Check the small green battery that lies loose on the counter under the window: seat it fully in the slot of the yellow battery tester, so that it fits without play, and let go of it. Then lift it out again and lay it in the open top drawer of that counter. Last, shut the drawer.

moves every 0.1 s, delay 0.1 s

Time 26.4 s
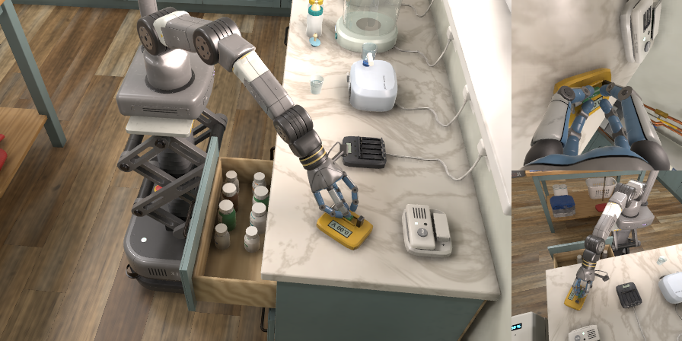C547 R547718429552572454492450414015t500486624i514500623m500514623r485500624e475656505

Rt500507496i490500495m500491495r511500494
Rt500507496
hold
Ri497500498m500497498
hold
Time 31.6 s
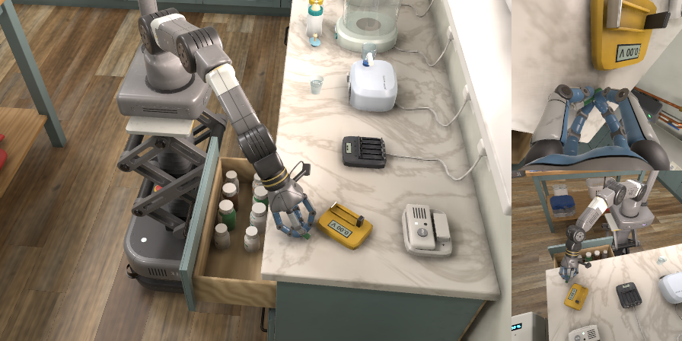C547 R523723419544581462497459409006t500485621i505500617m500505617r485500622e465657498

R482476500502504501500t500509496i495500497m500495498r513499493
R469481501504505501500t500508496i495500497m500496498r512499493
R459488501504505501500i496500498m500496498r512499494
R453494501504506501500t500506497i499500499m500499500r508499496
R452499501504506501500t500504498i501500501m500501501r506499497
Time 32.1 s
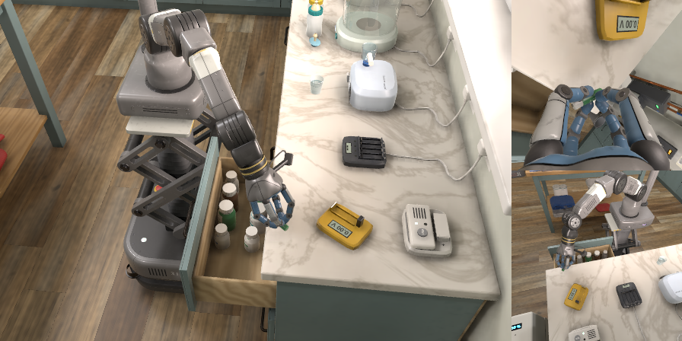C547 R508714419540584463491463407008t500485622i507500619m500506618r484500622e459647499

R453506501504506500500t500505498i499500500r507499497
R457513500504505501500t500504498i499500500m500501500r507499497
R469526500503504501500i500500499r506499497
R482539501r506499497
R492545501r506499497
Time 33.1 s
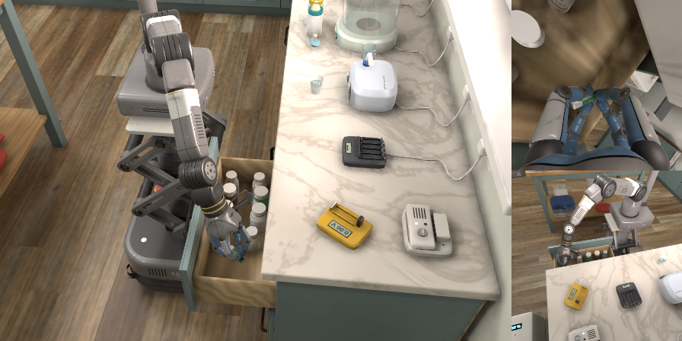C547 R486749419536587465482470406011t500484622i509500619m500508619r483500622e450656492

R503534501t500509496i493500497m500494497r513499494
R506527500t500507497i496500498m500496498r511499495
R508523499t500505497i498500499m500499499r509499496
R508521499t500504499i501500501m500501501r506499498
R506516500m500501501r506499498
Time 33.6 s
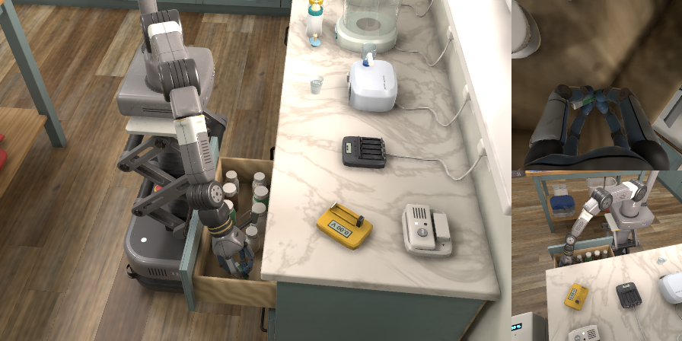C547 R489766419536587465482469406010t500484622i507500619m500507618r484500622e453672489

R505511500t500504498r506498497
R504508500r506498497
R503506501t500503498r505499498
R501503500t500501500r502500500
Rt500499500i501500500m500501500r499500500
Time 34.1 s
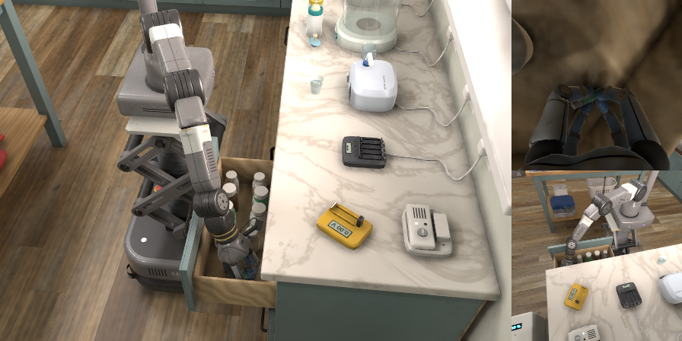C547 R491772418536586465482469407011t500484622i509500620m500508620r483500622e454679489

Rt500497500i503500500m500503500r497500500
Rt500496500i504500500m500504500r496500500
hold
Rt500499500
Rr497500500
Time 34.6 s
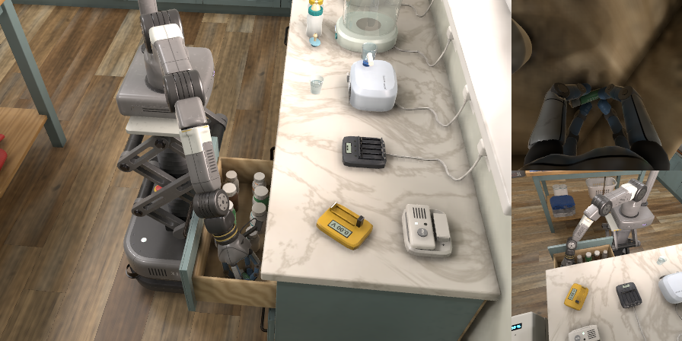C547 R491773418536586465482469407020t500479623i512500620m500512620r480500622e454680489

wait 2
R498492502
R496484503r498500501
R492478502i504500501m500504501r501500500
R489473501i506500502m500506502r501500500
R489465501i507500503m500507503r501500501
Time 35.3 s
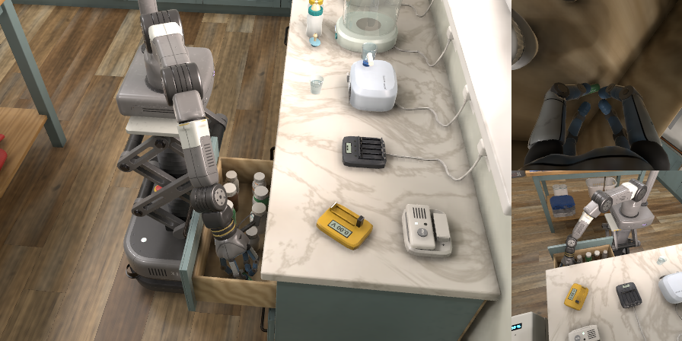C547 R489767419536586465482469407020t500479623i513500620m500513620r478500623e453673489

R491458501t500499501i505500502
R495452501m500504501
R498448501m500502501
R497446500i501500501
R492448500
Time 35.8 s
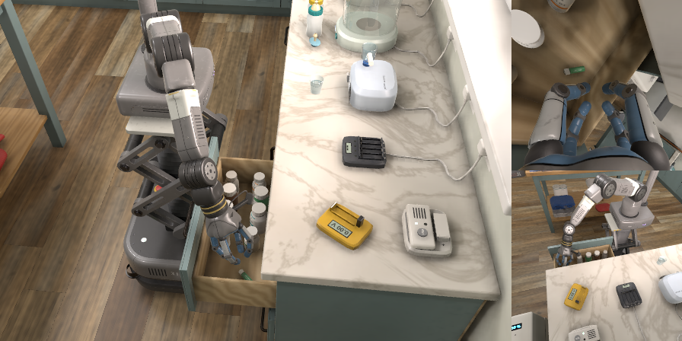C547 R486744419536586464482469407029t500478623i520500623m500520623r479500623e450655492

R478457499499498500500i501500500
R464468498497496500500
R453483497496495501500
R448494496495494501500
R446499496495494501500
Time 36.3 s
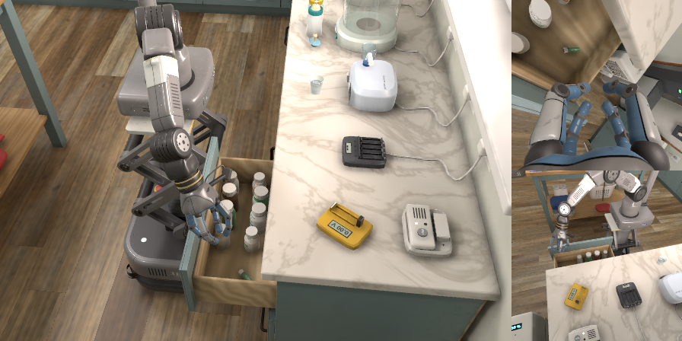C547 R472724418537585463487465407029t500478624i521500623m500521623r479500623e441642498

R446500496495494501500
R447501496494494501500
R449505496494494501500
R459520497494494501500
R472536498493493501500
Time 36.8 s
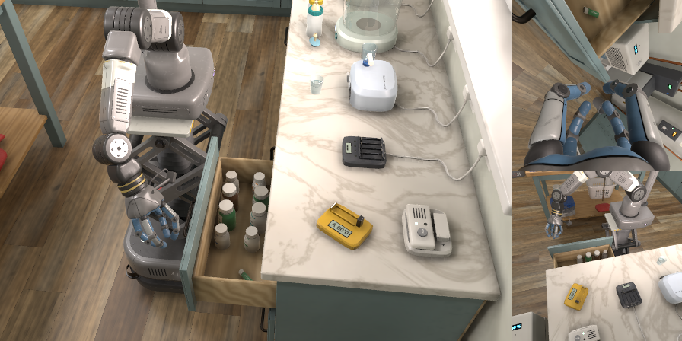C547 R443726415541582459498456410029t500478624i521500623m500521623r479500623e426643497

R488547498493494502500
R500550499494495502500
R507545500495496501500
R509537500496497501500
R512525500497498501500
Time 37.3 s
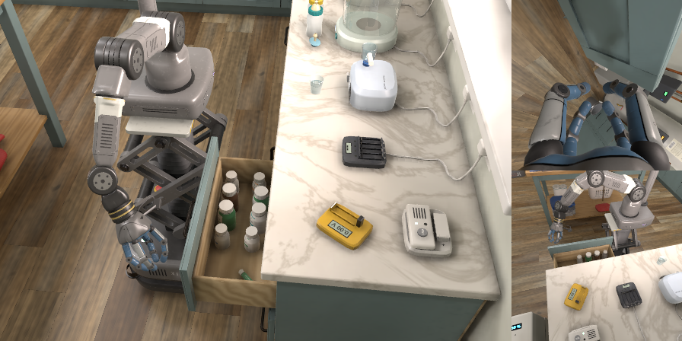C547 R437749414544578455508447416029t500478624i521500623m500521623r479500623e421659490

R515515499
R511506499
R504501500
hold
hold
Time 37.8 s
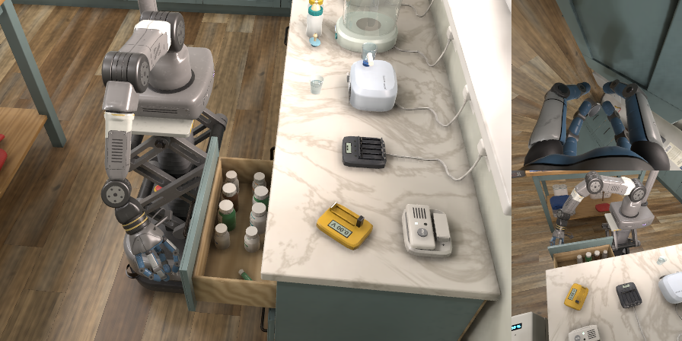C547 R442757414544577454510445417029t500478624i521500623m500521623r479500623e424665488

hold
hold
R501499501
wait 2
R500499500
hold
R501499500
R507499500
R515499499
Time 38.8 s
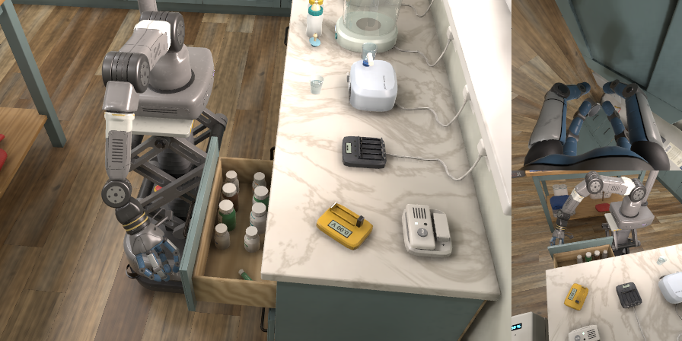C547 R443757413544577454510445417029t500478624i521500623m500521623r479500623e424665488

R520498498
R524498498
R531499497
R537499496i506500502
R540499495i507500503
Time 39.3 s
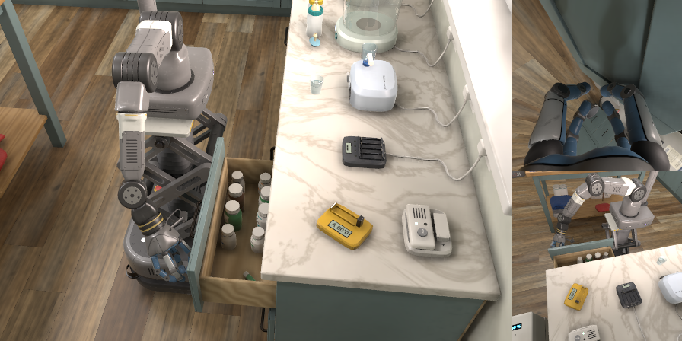C547 R453757412544577454510444417029t500478624i516500621m500521623r479500623e430665487

R540499495i508500503
R539499496i509500503
R539499496
R539499496i509500502
R538499496
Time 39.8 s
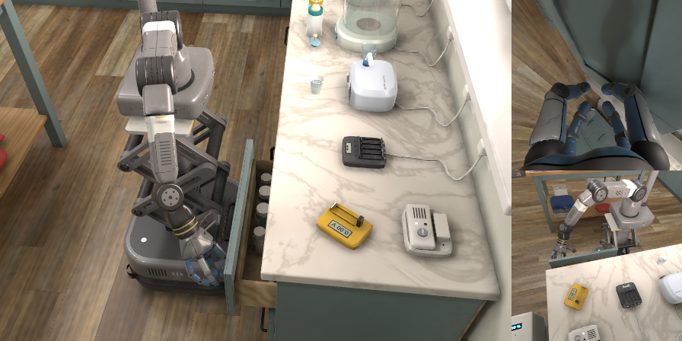C547 R474757410544577454510444417029t500478624i519500623m500521623r479500623e442668487

R535499497
R530499498i508500501
R523498499
R516498499
R512499499
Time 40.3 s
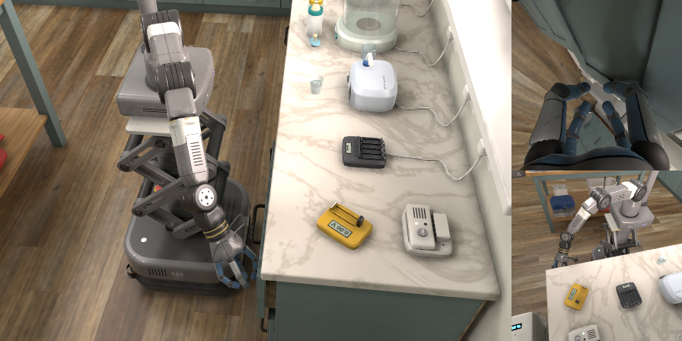C547 R490757408544577454510444417029t500478624i522500623m500521623r479500623e451673488

R511499500
R510499500
R509499500i504500501
R506499500
Ri504500501
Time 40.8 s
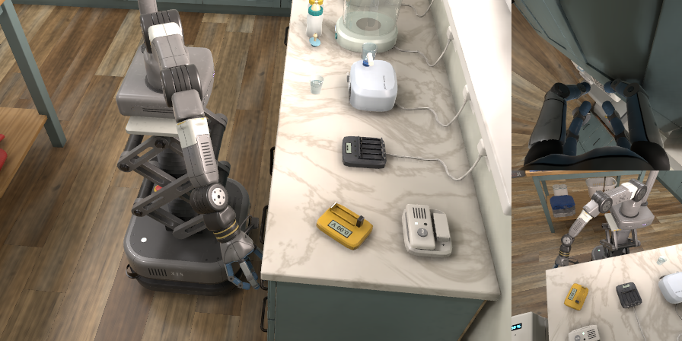C547 R496757408544577453510444418029t500478624i522500623m500521623r479500623e454676488

hold
R502499500500500500500
Ri506500502
R500499500
R494497501
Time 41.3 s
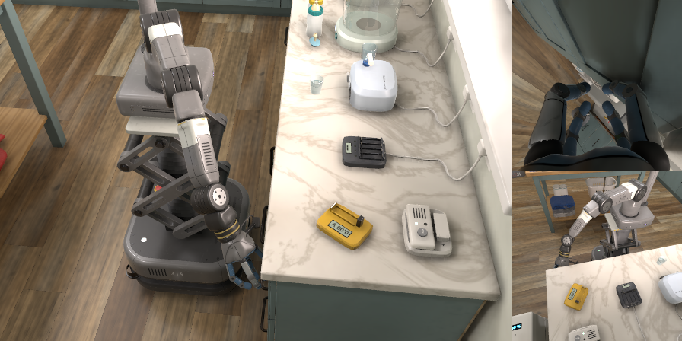C547 R496757408545577454510444418029t500478624i520500623m500521623r479500623e454676488

R485494502i507500502
R474490504i502500501
R465487505i497500499
R463487505i495500499
R466488504i496500499
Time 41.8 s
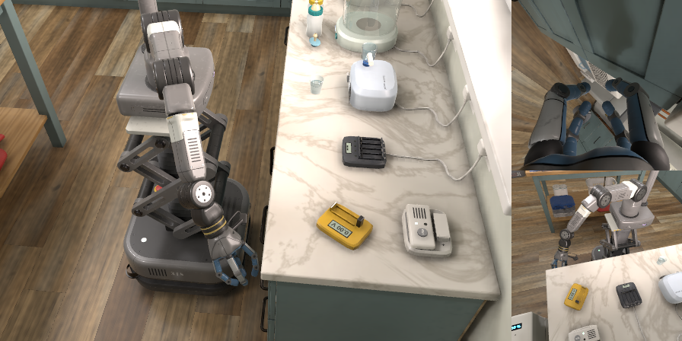C547 R486754409544577453510444418029t500478624i525500625m500521623r479500623e448668488

R474491503i498500499
R483493503
R491496502
hold
hold
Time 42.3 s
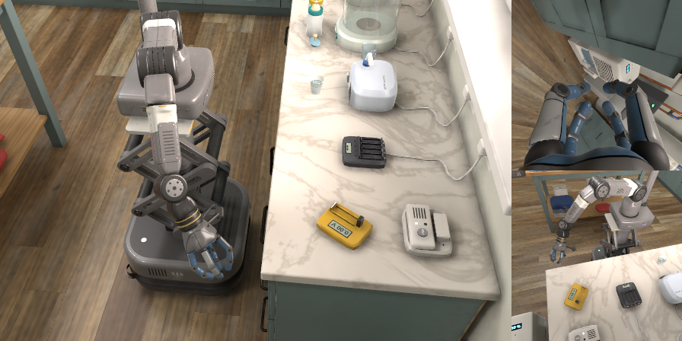C547 R474750410544577454510444418029t500478624i521500623m500521623r479500623e442662488

hold
hold
hold
hold
hold
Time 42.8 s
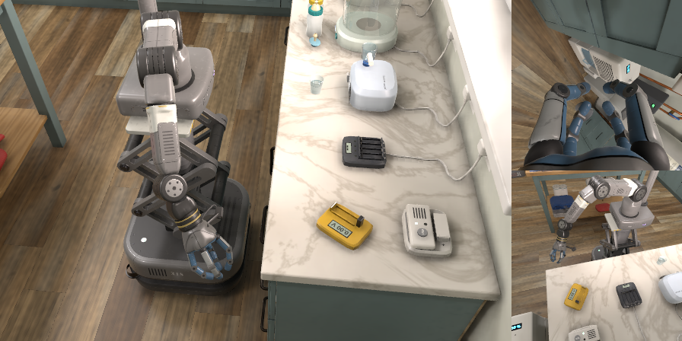C547 R474750410544577454510444418029t500478624i521500623m500521623r479500623e442662488

hold
hold
